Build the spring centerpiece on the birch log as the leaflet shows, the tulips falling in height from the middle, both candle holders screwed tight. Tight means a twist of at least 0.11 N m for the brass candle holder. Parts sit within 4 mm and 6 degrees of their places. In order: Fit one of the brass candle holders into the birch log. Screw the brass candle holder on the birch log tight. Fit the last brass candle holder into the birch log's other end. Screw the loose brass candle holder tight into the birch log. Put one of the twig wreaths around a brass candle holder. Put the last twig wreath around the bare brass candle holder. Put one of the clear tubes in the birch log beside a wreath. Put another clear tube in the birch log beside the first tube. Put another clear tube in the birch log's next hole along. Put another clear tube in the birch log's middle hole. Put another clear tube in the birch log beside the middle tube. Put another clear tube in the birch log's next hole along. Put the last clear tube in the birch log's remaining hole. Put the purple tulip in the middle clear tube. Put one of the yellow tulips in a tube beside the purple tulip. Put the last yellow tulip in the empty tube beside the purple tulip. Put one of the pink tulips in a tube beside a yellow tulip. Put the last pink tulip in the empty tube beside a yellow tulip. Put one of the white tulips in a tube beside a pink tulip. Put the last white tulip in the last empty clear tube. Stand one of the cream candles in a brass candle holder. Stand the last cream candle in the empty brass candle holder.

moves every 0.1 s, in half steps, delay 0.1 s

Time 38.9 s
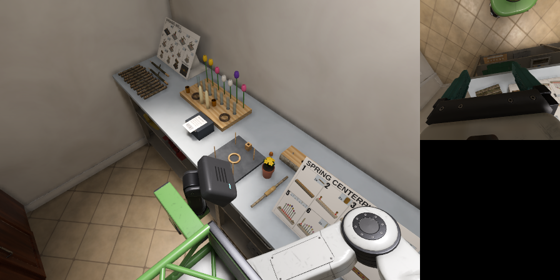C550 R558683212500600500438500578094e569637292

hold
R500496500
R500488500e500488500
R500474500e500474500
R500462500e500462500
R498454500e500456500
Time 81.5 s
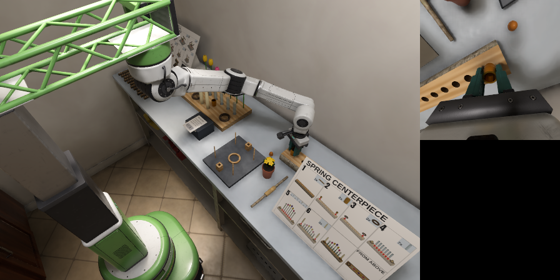C550 R579750433500600500474500597029e509668469

R498500499500612500500
R498500499500610500500
R498500499500610500500e505488504
R498500499500610500500
R498500499500612500500
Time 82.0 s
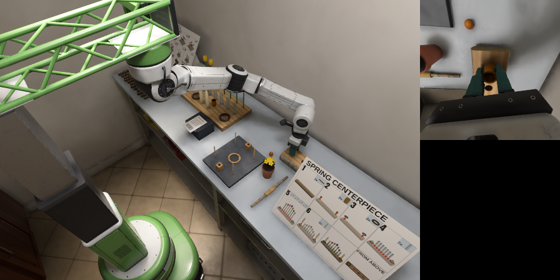C550 R579750432500600500569500573029e511665470

R498500499500612500500e504488501
R498500499500610500500
R500500500500610500500
R500500500500610500500e506488502
R500500500500612500500
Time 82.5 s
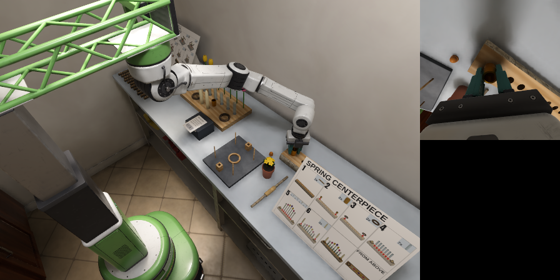C550 R579750432500600500599500490029e512662470

R500500500500608500500
R498500499500590500500
R500500500500568500500e504492501
R500500500500538500500
hold
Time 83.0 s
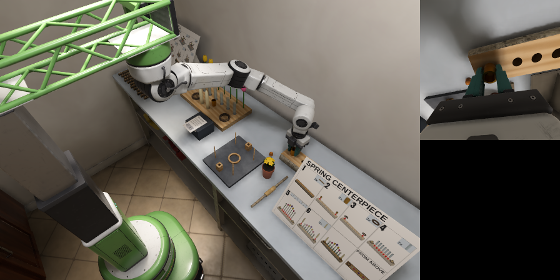C550 R579750432500600500555500417028e513660470

hold
hold
R500500500500502500510
R500500500500502500509
hold
R500500500500500500500
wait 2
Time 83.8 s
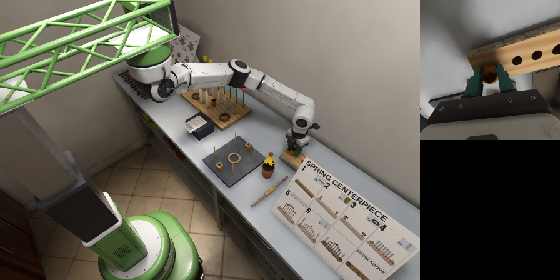C550 R579750433500600500553500415037e513660470

R498494499
R498486499
R500474500
R500462500
R494450506500494500507
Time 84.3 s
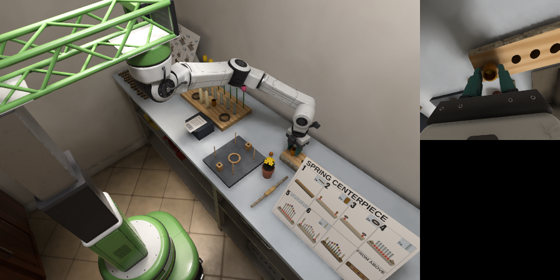C550 R579747432500600500553500415037e513659471

R484440518500482500500
R465438537500468500500e467464555
R441446563500452500500e442466574
R422460584499440502500e420474583
R412474593499430502500e404486582
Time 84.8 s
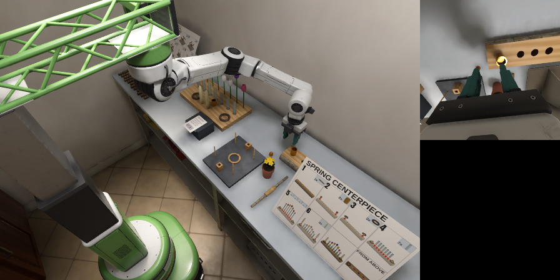C550 R574734438501600500567500425043e505651484

R407484596499420502500e393496574
R407492598500412500500e386500566
R407498596500410500500e385502555
R410500595499408502500e387506543
R412502593499408502500e388508533
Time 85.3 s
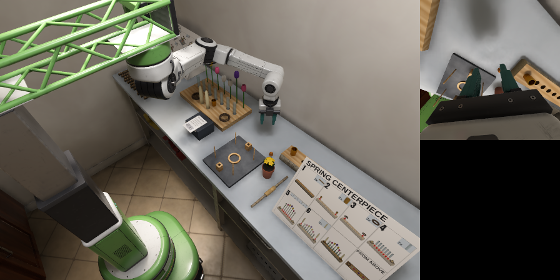C550 R548729466501600500600499495044e477649502

R413502591499408502500e387508524
R414502590499408502500e389506516
R413502591500406500500e392504509
R413502591500408500500
R412502595499408502500
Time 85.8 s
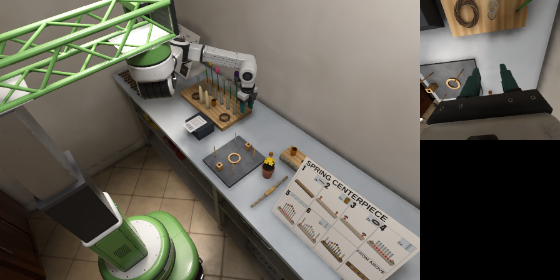C550 R525729490501600500569500573044e446651508

R409506596499410502500
R407508596502416501500e411508483
R409514596502422501500e420504482
R410522595500430500500e433510480
R416532588500442500500e446518478
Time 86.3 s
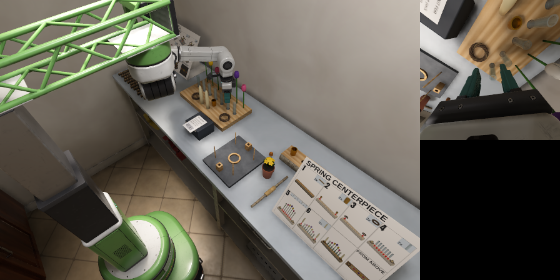C550 R501731516500600500495500600044e421653505

R426544577500454500500e465522480
R445550558500470500500
R466548533
R486534516
R496520505
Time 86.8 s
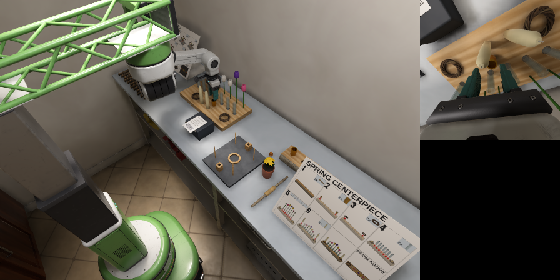C550 R484742534500600499460501592044e412659500

R499508502
hold
hold
hold
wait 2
R501510498
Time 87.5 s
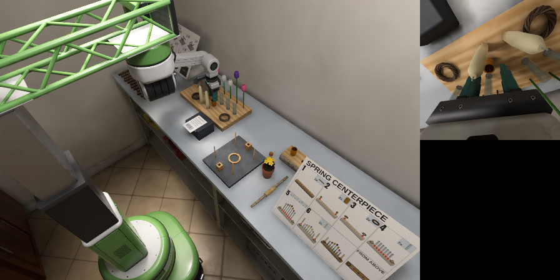C550 R483745534500600500460500592044e413661500

R501522496
R501536496
R501542498
R500534500
R500520500
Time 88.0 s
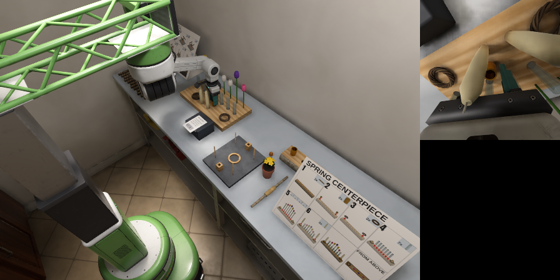C550 R483752534500600500460500592044e415664498

hold
hold
R500498500501500503479
hold
R500500500500500500500
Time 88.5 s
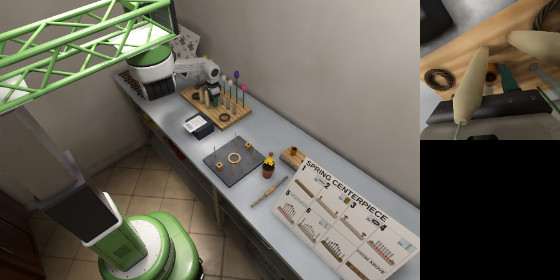C550 R484755534499600500461499592044e416666498

hold
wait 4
R500498500500500500492
hold
hold
Re501484509
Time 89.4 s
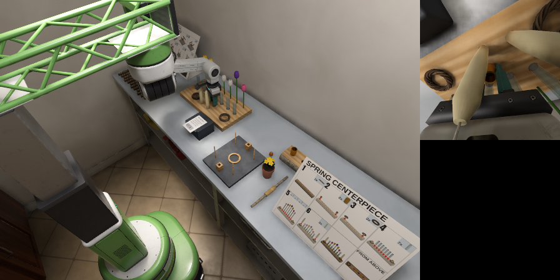C550 R484755534500600500460500592028e416666498

Re506466519
R501498498e511456523
Re513454523
Re513460519
hold
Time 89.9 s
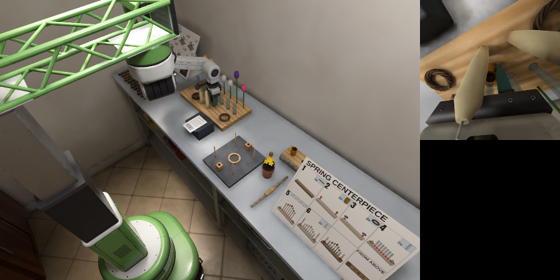C550 R484755534499600500461500592028e418658502

hold
hold
hold
R500492500
R500484500
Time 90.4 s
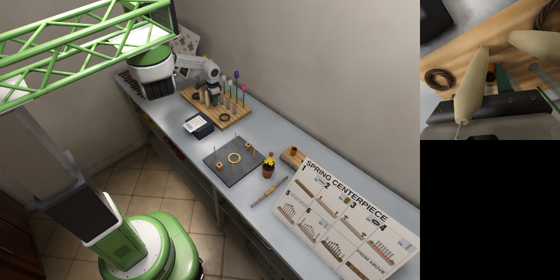C550 R484755534500600500460500592028e419655504

R504468495500496500500e496474507
R511454487500490500500
R525442470500482500500
R538438454500474500500
R550444443500468500500
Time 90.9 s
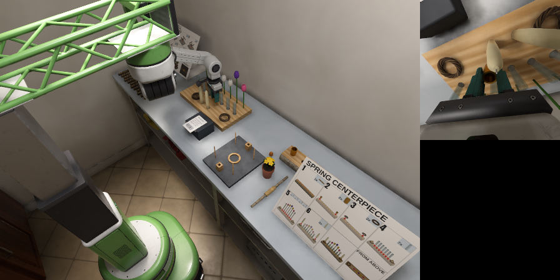C550 R487744530500600501452499587028e417649505

R554454438500466500500e527478513
R555464434498466499500e532482513
R555468434498466499500
R558470433500466500500
R561472430500466500500
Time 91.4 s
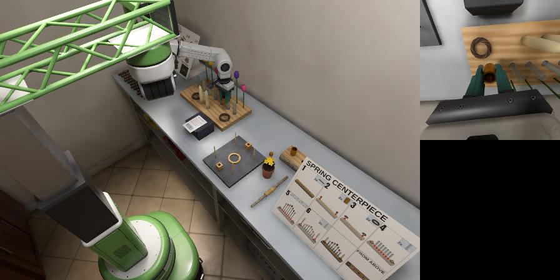C550 R502733513500600500427500568028e424644508

R561476430500470500500e556500508
R555480434498476499500e557500506
R544482449498484499500
R529488463
R516494478500498500500
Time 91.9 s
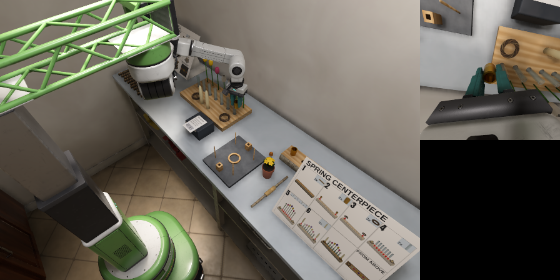C550 R515728498500600500414500551028e437644510

R508496490
hold
hold
hold
B500498500
B501491500
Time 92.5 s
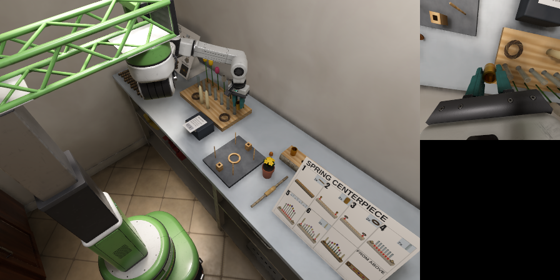C550 R517727495500600500414500551028e440644510

B502480500
B502470500
B503462500
B504454500
B504447501
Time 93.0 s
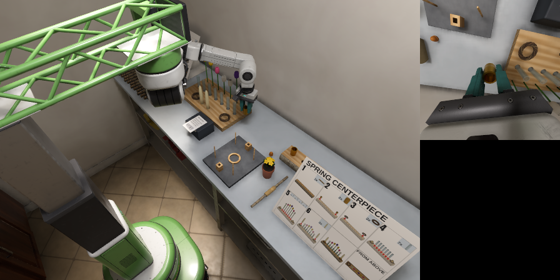C550 R528727483500600500414500551028e449644500

B505442501
B505438500
R502500501 B505436500
B505436500
B505438500
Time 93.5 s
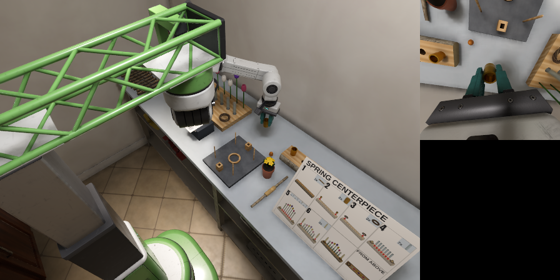C550 R551727458500600500414500551028e471644476

B505442500
B504447500
B503454500
B503462500
B502470500
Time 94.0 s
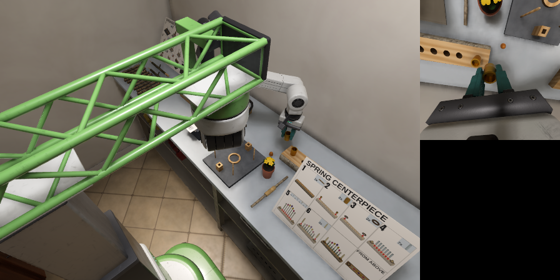C550 R570727438500600500414500551028e492644453

B501480500
B501491500
hold
hold
hold
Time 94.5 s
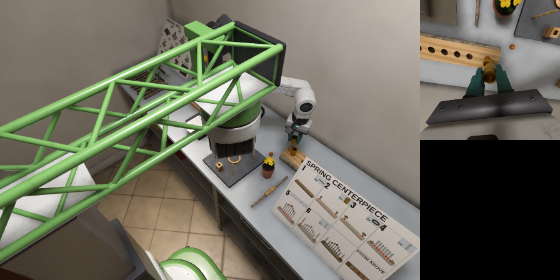C550 R576727432500600500414500551028e498644447

hold
hold
R501486496500498500500 B500500500
R507472492500494500500
R524462472500488500500
R542462451500482500500
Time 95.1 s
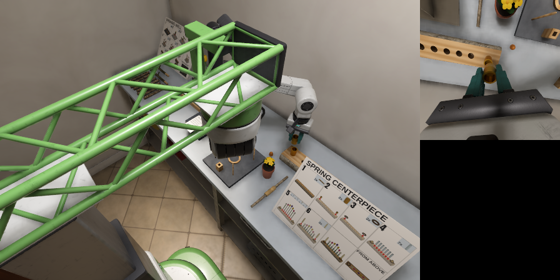C550 R576725431500600500413500550028e499643447

R558472433500474500500e572494499
R566484423500468500500
R569496418500466500500
R570504416500462500500
R569508420500460500500e591522473
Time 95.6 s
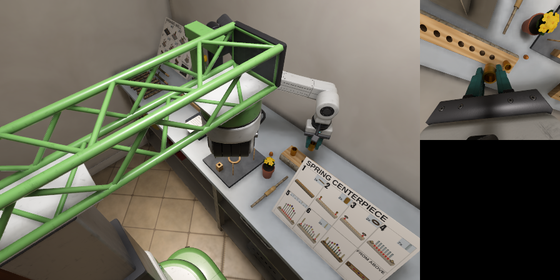C550 R591719413500600500403500526028e517644445

R566510421501460498500e588520468
R566512423501460498500e583522464
R566516423501458498500e581524459
R566518423500458500500e581524453
R566520421500458500500e579526446
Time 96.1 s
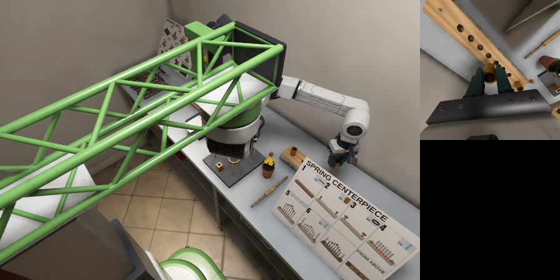C550 R609722392500600500401500489028e541650436

R566522421501460498500e576526441
R566528421501462498500e572526435
R566532423501464498500e569524430
R562538426501468498500e564524426
R559548431499474497500e556528426
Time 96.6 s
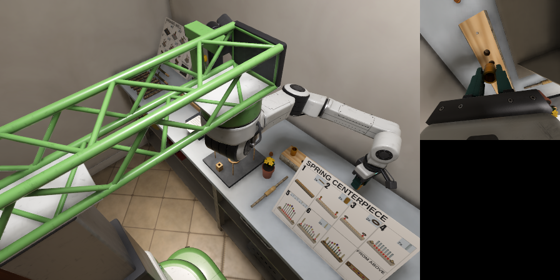C550 R625728373499600500410499457028e562657419

R551556441499478497500e547528429
R533554463501486498500
R517544480
R506526494
R503512499
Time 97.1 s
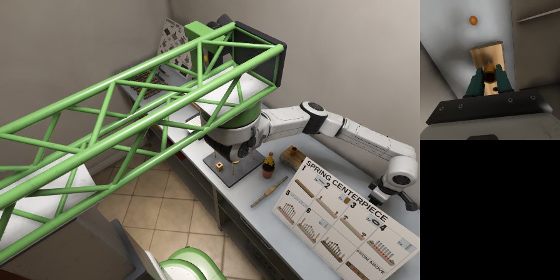C550 R638743358500600500420500440028e572664403

hold
hold
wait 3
R500502500
R501508503
R499512502
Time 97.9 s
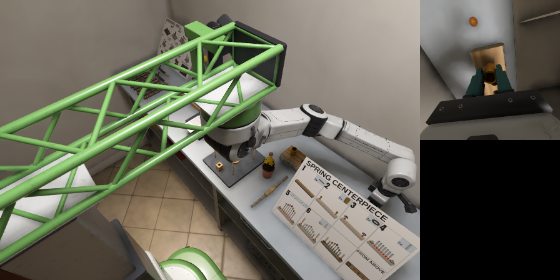C550 R638745358500600500420500440028e572665403

R500514500
R498514499
R500512500
R500508500
R500506500499500502500
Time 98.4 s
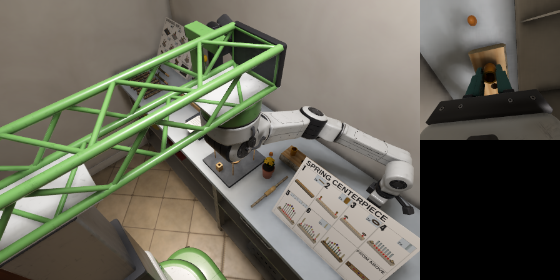C550 R639749358500600500420500440028e572667401

hold
hold
R500504500500524500500
R500504500500550500500e504492501
R500504500500578500500
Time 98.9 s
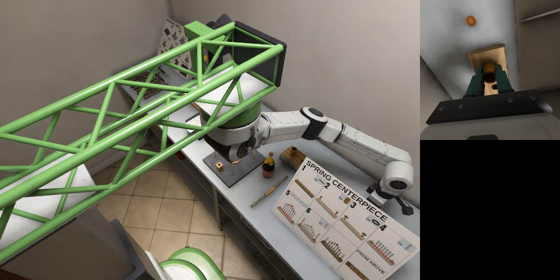C550 R639749358500600500416500445028e572667401

R500504500500598500500
R500504500500610500500e506488500
R500504500500612500500
R500504500500612500500
R500504500500612500500e507488498
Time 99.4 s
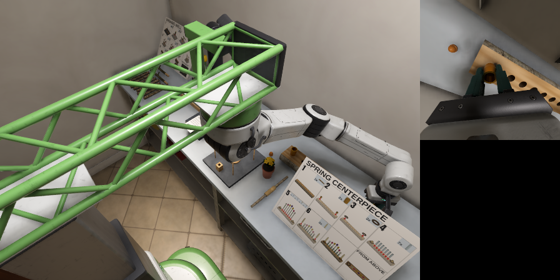C550 R639749358500600500404500528028e573664401

R500504500500612500500
R500504500500612500500
R500504500500612500500e507490498
R500504500500612500500
R501504498500612500500
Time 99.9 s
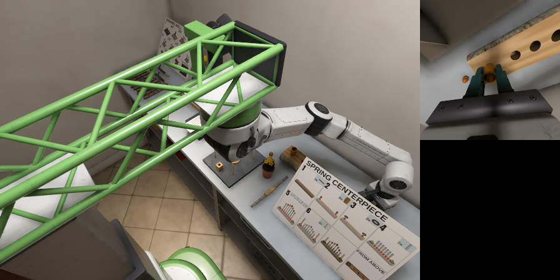C550 R639749358500600500464500593028e575661401

R499504497500614500500e504492499
R499504497500614500500
R498504499500612500500
R498504499500612500500e502492501
R498504499500612500500
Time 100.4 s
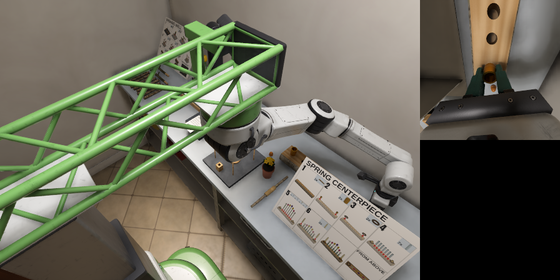C550 R639749358500600500568500573028e576659401

R498504499500612500500
R498504499500612500500e503494499
R498504499500612500500
R498504499500612500500e502494501
R498504499500612500500
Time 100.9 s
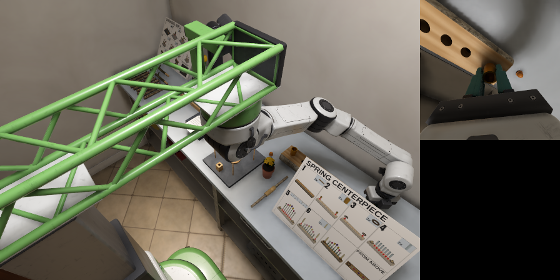C550 R639749358500600500598500480028e577657401

R498504499500610500500e503496499
R498504499500590500500
R498504499500566500510
R498504499500536500509
R498504499500514500500
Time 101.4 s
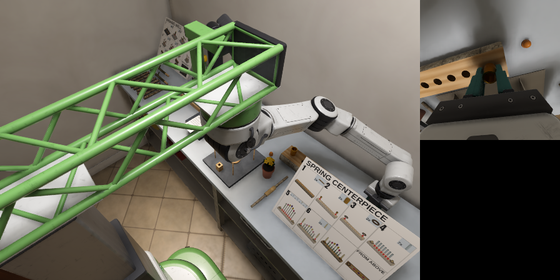C550 R639749358500600500549500413028e577656401

hold
hold
hold
R498500499500496500500
R498500499500478500500
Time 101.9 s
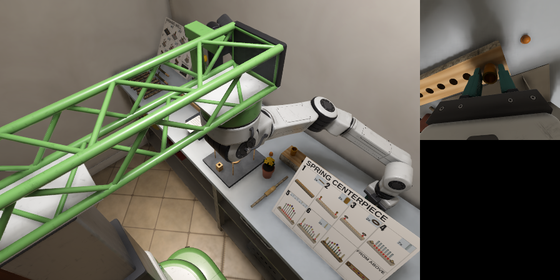C550 R638750358500600500544500410037e577657401

R500500500500454500500e500498500
R500498500500424500500
R500498500500402500500e500502500
R500500500500392500500
R500500500500390500500e497504501
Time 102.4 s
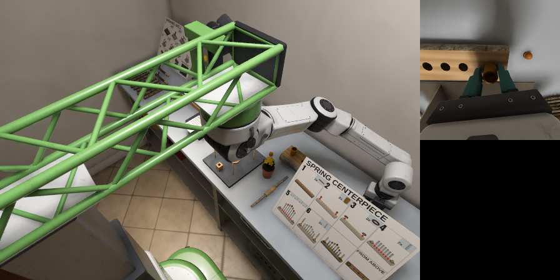C550 R638750358500600500583500444037e577657401

R500500500500388500500
R500498500500388500500
R500500500500390500500e498504499
R500500500500390500500
R498500499500390500500
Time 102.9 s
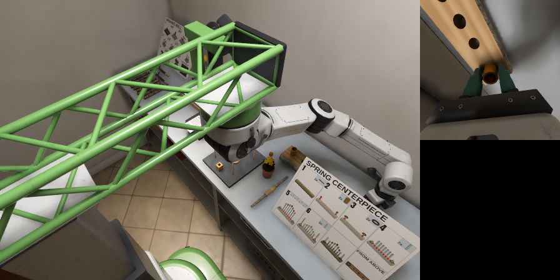C550 R638750358500600500591500542037e576659402

R498500499500388500500e498506499
R500498500500388500500
R500498500500390500500
R499500502500390500500e498508499
R500500500500390500500
